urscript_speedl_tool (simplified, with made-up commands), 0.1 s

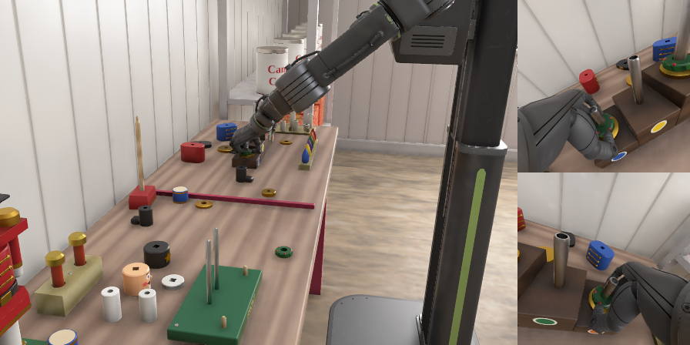R 18 473 1714, -17 94 -28, -86 0 51, 18, tips 14 18 91, 14 59 92, 5 38 54, -8 35 48, -18 34 44. L -31 471 1460, 7 95 32, 98 -1 -19, 17, tips 14 -18 91, 14 -59 92, 6 -37 55, -8 -35 49, -18 -34 44. Base. Camera 507, 0 34 94, 100 -1 0

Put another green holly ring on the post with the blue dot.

right: speedl(in_tool([0.011, -0.004, -0.006, 0.00, 0.00, 0.00]), a=5)
right: rq_move(210)
right: set_thumb([0.001, -0.017, 0.012])
right: set_index([-0.008, 0.029, 0.010])
right: set_middle([0.000, 0.000, 0.000])
right: set_ring([0.000, 0.000, 0.000])
right: set_little([0.000, 0.000, 0.000])
left: speedl(in_tool([0.000, 0.000, 0.000, 0.00, 0.00, 0.00]), a=5)
left: rq_move(210)
left: set_thumb([-0.010, 0.005, 0.003])
left: set_index([-0.003, -0.021, 0.008])
left: set_middle([0.000, 0.000, 0.000])
left: set_ring([0.000, 0.000, 0.000])
left: set_little([0.000, 0.000, 0.000])
set_base([0.000, 0.000, 0.00])
